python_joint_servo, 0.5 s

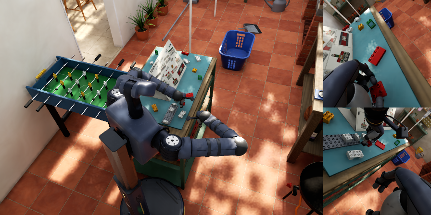R joints 81 42 -106 114 -131 41 -139, 474 -58 999, 1 1 -100, 65 76 1, 44, tips 15 17 124, 24 77 126, 6 76 125, -10 40 66, -21 39 59. L joints 72 35 -104 96 34 -78 109, 561 185 929, -1 1 -100, -85 -52 0, 16, tips 17 -24 108, 17 -65 109, 6 -45 63, -10 -42 56, -22 -42 51. Torso joints 837. Base. Camera -373 -751 2437, 40 51 -76, 73 -68 -7
right.servo_j([1.407, 0.725, -1.852, 1.990, -2.280, 0.711, -2.433])
right.gripper.move(0.044)
right.move_thumb(0.015, 0.017, 0.124)
right.move_index(0.024, 0.077, 0.126)
right.move_middle(0.006, 0.076, 0.125)
right.move_ring(-0.010, 0.040, 0.066)
right.move_little(-0.021, 0.039, 0.059)
left.servo_j([1.257, 0.606, -1.816, 1.682, 0.599, -1.364, 1.909])
left.gripper.move(0.016)
left.move_thumb(0.017, -0.024, 0.108)
left.move_index(0.017, -0.065, 0.109)
left.move_middle(0.006, -0.045, 0.063)
left.move_ring(-0.010, -0.042, 0.056)
left.move_little(-0.022, -0.042, 0.051)
torso.move(0.837)
base.move(0.000, 0.000, 0.000)

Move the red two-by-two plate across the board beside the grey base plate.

right.servo_j([1.405, 0.725, -1.853, 1.988, -2.282, 0.709, -2.433])
right.move_little(-0.021, 0.039, 0.060)
left.servo_j([1.216, 0.542, -1.837, 1.511, 0.556, -1.181, 1.800])
left.gripper.move(0.001)
left.move_thumb(0.016, -0.028, 0.104)
left.move_index(0.019, -0.055, 0.104)
left.move_ring(-0.010, -0.043, 0.056)
